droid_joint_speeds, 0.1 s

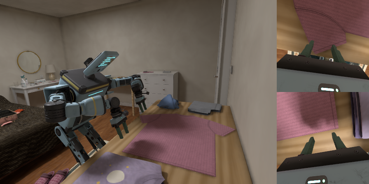R joints 126 45 -97 113 -106 78 -111, 543 -189 857, 32 1 -95, 3 -100 0, 59. L joints 128 59 -99 128 72 -79 73, 479 251 856, 33 1 -95, 3 -100 0, 59. Torso joints 332. Base. Camera 1028 -914 1333, -44 87 -24, 89 45 -4

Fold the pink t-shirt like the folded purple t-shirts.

[-0.20, 0.10, -0.10, -0.14, -0.40, -0.31, -0.10, 0.52, -0.23, 0.04, -0.12, 0.23, -0.59, 0.09, 0.32, 0.52, 0.000, 0.000, 0.000, 0.00]
